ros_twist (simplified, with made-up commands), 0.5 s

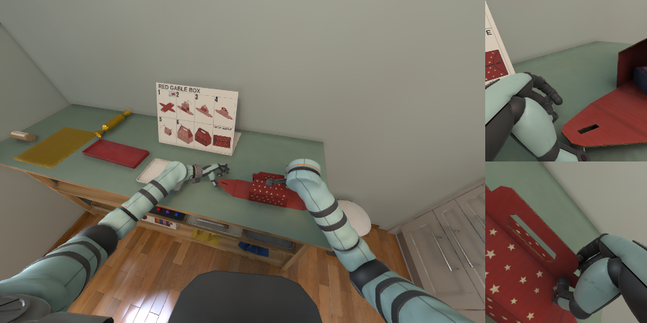R 463 -126 97, 0 0 -100, 99 -15 0, 0, tips 15 33 90, 16 45 91, 5 38 52. L 522 118 18, -14 -65 -75, -90 41 -18, 31, tips 12 -10 91, 13 -69 91, 5 -37 62. Base. Head 4 44. Camera 115 7 596, 66 6 -75, 8 -100 -1

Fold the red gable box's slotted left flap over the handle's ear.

right_twist: {linear: {x: 0.000, y: 0.000, z: 0.000}, angular: {x: 0.00, y: 0.00, z: 0.00}}
right_gripper: {position: 0.000}
right_thumb: {thumb_x: 0.000, thumb_y: 0.000, thumb_z: 0.000}
right_index: {index_x: 0.000, index_y: 0.000, index_z: 0.000}
right_middle: {middle_x: 0.000, middle_y: 0.000, middle_z: 0.000}
left_twist: {linear: {x: -0.008, y: -0.018, z: 0.020}, angular: {x: -0.32, y: 0.39, z: 0.40}}
left_gripper: {position: 0.031}
left_thumb: {thumb_x: 0.000, thumb_y: 0.000, thumb_z: 0.000}
left_index: {index_x: 0.000, index_y: 0.000, index_z: 0.000}
left_middle: {middle_x: 0.000, middle_y: 0.000, middle_z: 0.000}
cmd_vel: {linear: {x: 0.000, y: 0.000}, angular: {z: 0.000}}
head: {pan: 0.00, tilt: 0.00}
